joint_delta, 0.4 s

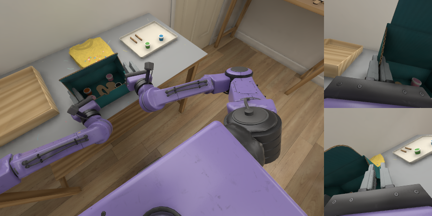R joints 51 54 105 134 -54 94 74, 535 -149 146, 100 -3 -4, -4 -96 -27, 16. L joints 75 33 71 114 -67 118 70, 567 97 102, 99 13 11, 13 -99 3, 7. Torso joints 656. Base. Camera 104 -35 553, 40 -26 -88, -55 -84 0

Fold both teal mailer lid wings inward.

R569493631498748589493500 L499499499498499501500499 B500500500
